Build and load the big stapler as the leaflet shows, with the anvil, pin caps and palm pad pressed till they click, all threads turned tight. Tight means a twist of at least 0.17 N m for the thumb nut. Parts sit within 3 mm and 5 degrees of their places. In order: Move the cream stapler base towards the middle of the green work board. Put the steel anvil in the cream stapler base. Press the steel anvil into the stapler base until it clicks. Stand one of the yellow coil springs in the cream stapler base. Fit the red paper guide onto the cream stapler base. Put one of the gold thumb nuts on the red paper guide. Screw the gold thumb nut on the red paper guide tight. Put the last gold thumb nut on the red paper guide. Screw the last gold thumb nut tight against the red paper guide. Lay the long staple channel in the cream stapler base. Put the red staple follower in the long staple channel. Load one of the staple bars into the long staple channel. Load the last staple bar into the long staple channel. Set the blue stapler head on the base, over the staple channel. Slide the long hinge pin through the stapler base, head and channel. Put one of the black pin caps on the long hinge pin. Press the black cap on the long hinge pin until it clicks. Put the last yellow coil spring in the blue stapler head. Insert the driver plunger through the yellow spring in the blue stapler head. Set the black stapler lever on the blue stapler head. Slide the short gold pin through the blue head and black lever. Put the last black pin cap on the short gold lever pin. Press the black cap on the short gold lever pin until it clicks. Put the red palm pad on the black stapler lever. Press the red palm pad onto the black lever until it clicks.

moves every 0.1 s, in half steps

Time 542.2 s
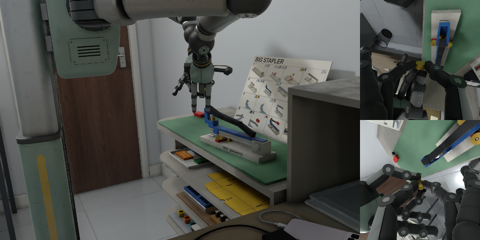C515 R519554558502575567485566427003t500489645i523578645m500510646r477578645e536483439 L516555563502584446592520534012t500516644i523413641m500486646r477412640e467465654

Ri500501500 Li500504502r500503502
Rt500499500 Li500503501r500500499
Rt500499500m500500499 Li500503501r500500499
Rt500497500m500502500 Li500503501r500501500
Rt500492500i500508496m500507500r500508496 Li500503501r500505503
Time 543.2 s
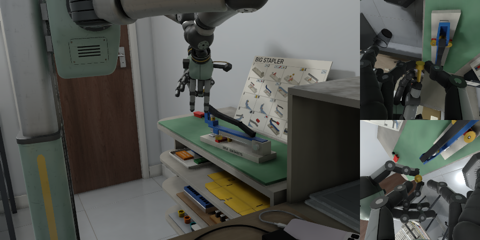C515 R519550554502575566483565426025t500478645i523597634m500520646r477594636e534480434 L516555563502584446592520534012t500516644i523422645m500486646r477421645e467465654

R465504447490518528500
R471524449487526538500i500501499
R496538457484530544500i500501499r500501499
R525540469483530543500i500502498e496504491 L497498499500498500500
R548540478482532541500 L489492495499492503500
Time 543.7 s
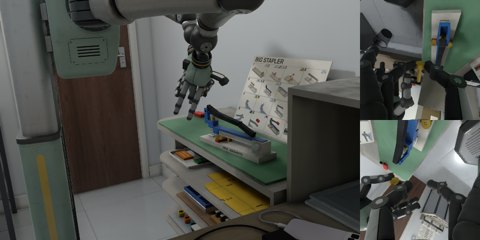C515 R514555541490581558449546428025t500478645i523601631m500521646r477602630e531481427 L516555563502584446592520534012t500516644i523422645m500486646r477421645e467465654

R562536488481532539500 L480486492499486506500
R571528498479530538500 L465492487496474512500e482502512
R574522511480528535500 L457504483492462517500e478512514
R572516517483524528500 L453510483490452521500
R564514517486518522500 L453512483488446525500
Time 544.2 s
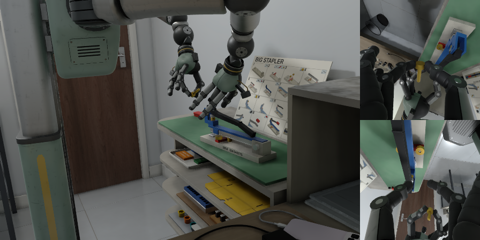C515 R533564541475584547418508443025t500478645i523601631m500521646r477602629e535482436 L508555559508582443576533557012t500516644i523422645m500486646r477421645e461467658

R545518511491512511500i500503497 L458518484487444528500
R523522506495506503500 L466522484486444529500
R507514500498502501500 L473526489486446529500
L479528494484446530500e477528513
L490530499482446531500
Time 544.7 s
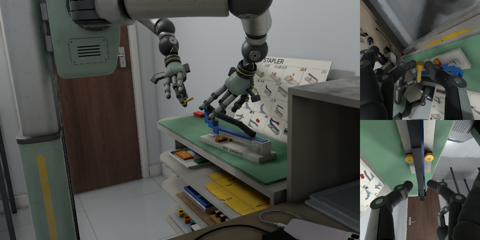C515 R540568543472585545415500447025t500478645i523601631m500521646r477602629e537483442 L500561556517577439526556578012t500516644i523422645m500486646r477421645e454476662

L502528503481448529500
L517524511479448530500
L529518514479450530500
L535516517482458527500
L535516517484466520500
